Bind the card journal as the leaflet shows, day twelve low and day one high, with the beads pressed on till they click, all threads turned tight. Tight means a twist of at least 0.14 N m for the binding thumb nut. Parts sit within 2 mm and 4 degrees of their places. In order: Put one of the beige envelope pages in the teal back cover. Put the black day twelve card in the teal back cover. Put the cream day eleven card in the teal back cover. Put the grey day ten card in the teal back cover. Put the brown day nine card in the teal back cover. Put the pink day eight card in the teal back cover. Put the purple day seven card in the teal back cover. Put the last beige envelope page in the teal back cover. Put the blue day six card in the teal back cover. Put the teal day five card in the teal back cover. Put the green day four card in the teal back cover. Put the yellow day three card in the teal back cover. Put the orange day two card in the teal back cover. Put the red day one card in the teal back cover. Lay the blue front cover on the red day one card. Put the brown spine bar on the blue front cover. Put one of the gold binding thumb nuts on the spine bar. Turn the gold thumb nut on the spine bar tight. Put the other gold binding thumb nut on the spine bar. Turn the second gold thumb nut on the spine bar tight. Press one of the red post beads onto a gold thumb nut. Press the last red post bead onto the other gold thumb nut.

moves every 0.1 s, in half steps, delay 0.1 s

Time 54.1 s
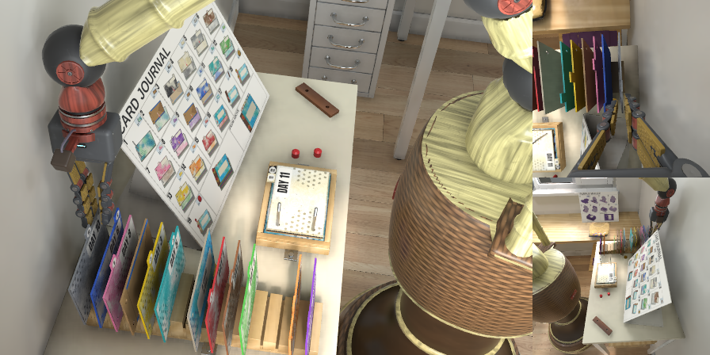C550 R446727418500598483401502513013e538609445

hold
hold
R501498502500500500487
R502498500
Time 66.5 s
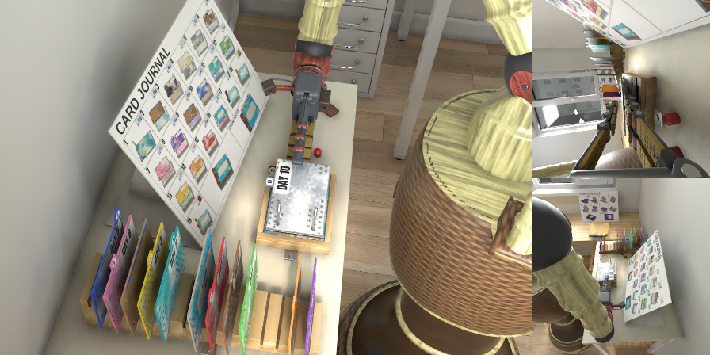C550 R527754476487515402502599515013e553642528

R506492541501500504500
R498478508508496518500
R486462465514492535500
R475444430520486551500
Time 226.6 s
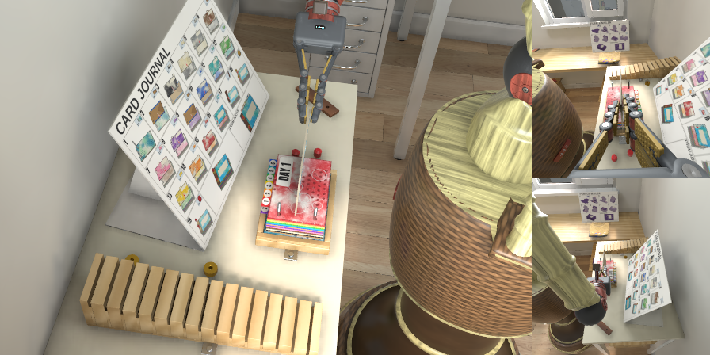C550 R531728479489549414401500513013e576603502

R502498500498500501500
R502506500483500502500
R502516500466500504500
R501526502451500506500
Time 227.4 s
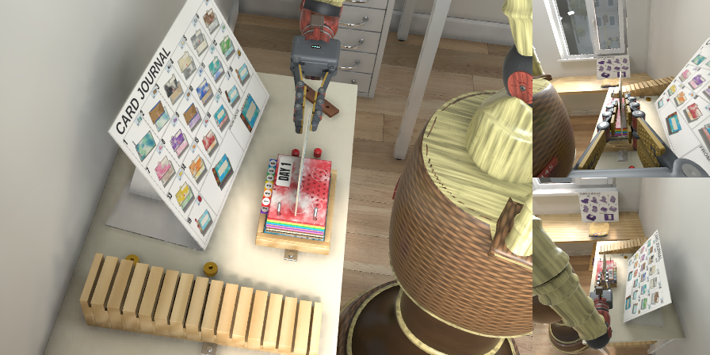C550 R530735481487509401401500513013e563632523

R503506497487500503487
hold
hold
hold
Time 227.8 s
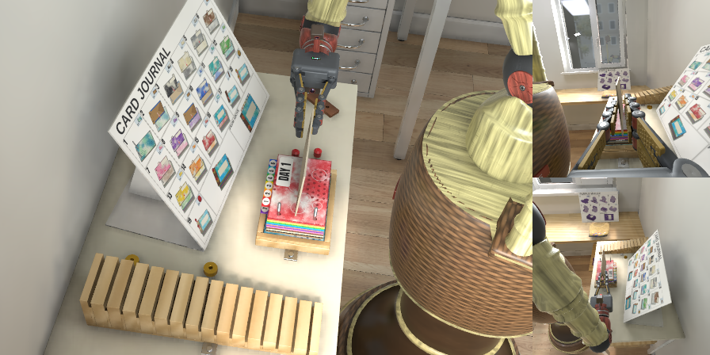C550 R531736481487500401401500513013e561637525

hold
hold
hold
hold
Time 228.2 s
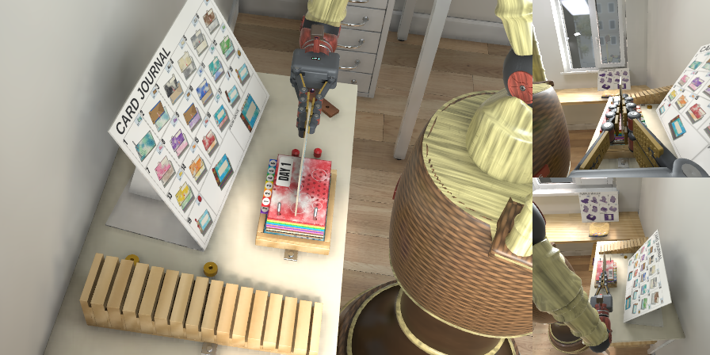C550 R531736481487500401401500513002e561637525

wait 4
R501496496
hold
hold
R500498498
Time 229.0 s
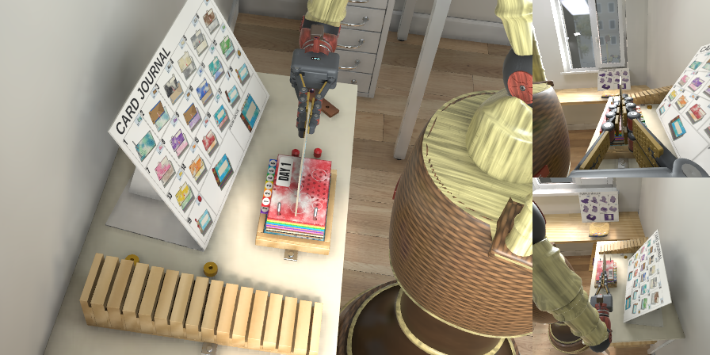C550 R531736480487500401401500513002e561637524

hold
R500496498499500498500
R500492498499500487500
R500488498499502473500
R499488498499502448500
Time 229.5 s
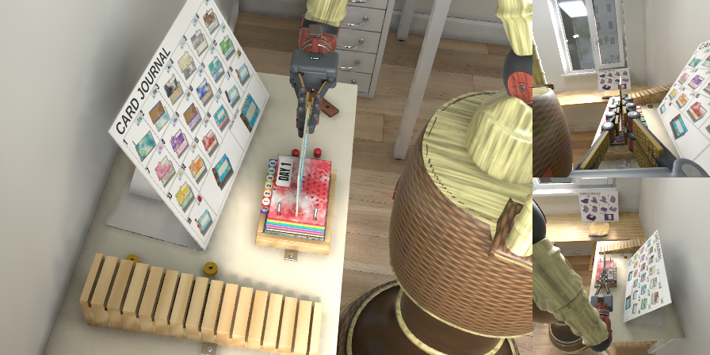C550 R530735480487501401401509513002e561635524

R499492498498502425500
R496496499498502413500
R496500499496506410500
R496500499497508408500
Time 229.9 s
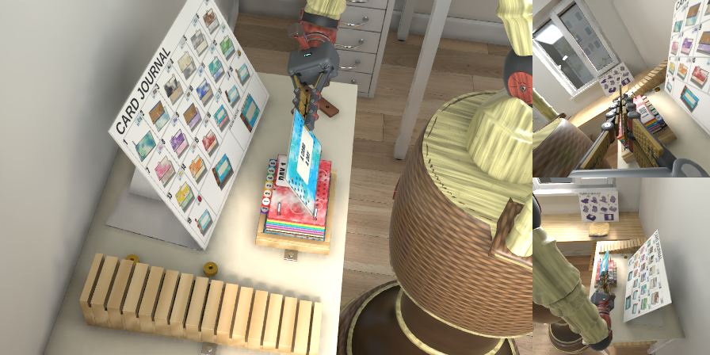C550 R529735480487507401423563515002e561631524

R499500498497508408500
R497498495496508410500
R498500493497510415500
R497502487498508429500
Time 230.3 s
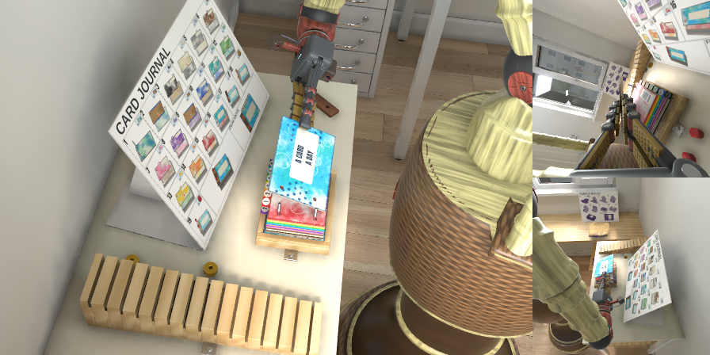C550 R528735480487513402478596516002e561627523

R498504477498506450500
R498504468499504473500
R501504465
R501502473
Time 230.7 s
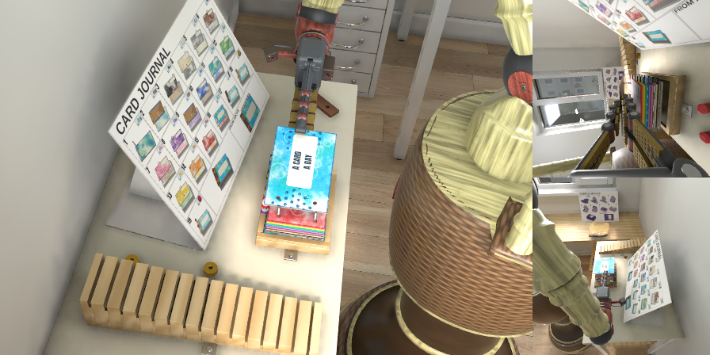C550 R527737476486516402502599516002e559626521

R501500488
hold
hold
hold
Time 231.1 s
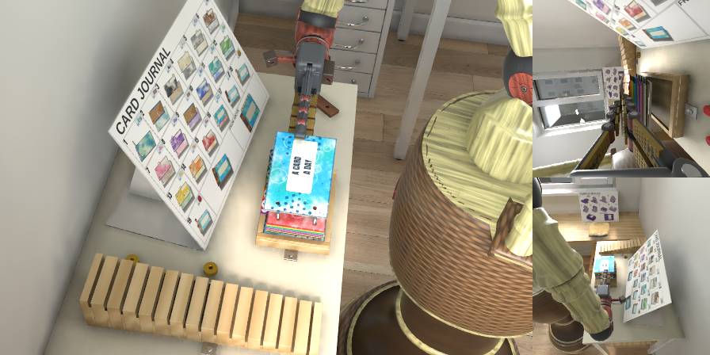C550 R527737475487516402502599516002e559626520

hold
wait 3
R502498499
R504498501
R503498505
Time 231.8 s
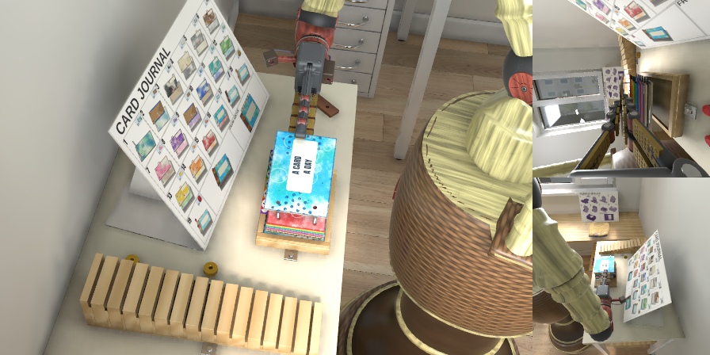C550 R527737476487516402502599516002e559626521

R502498507
R502500509
R502500507
R503500505498500501500
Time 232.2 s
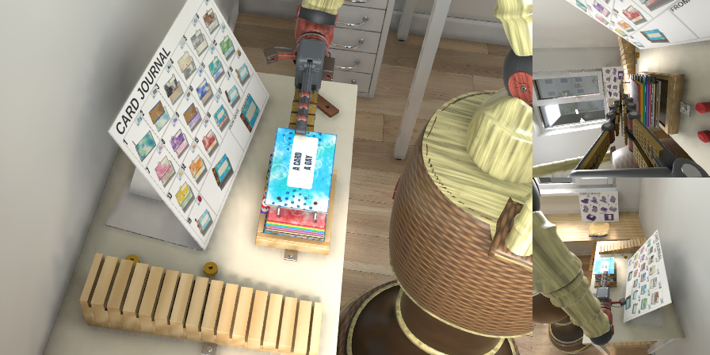C550 R528737479487516402502599516002e560627522

R503498503
R503498503
R503498503
R503500505
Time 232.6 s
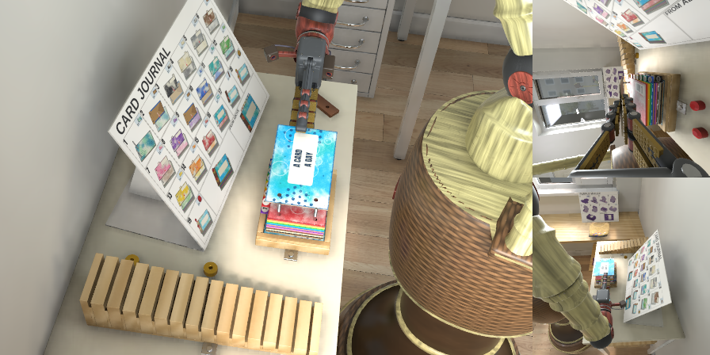C550 R528737481487515402502599515002e560628523

R502500507
R501498511
R503498513
hold
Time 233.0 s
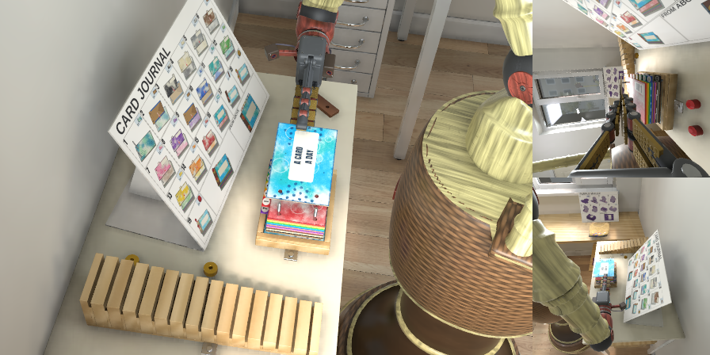C550 R528738483487515402502599515002e561629525

hold
hold
R501488496
R501482496
R501482490
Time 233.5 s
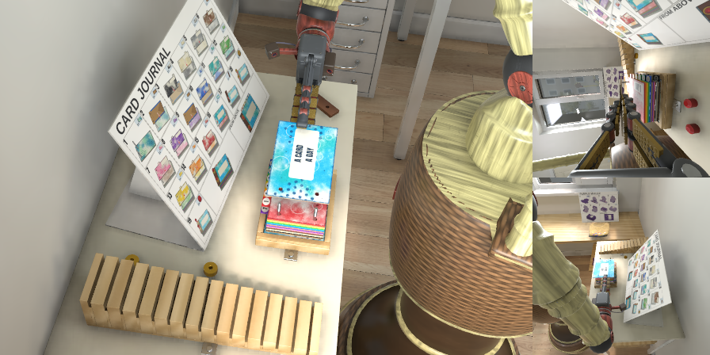C550 R528737483487515402502599515002e561627524

R499486479
R499492471500498500500
R498498468
R499504473
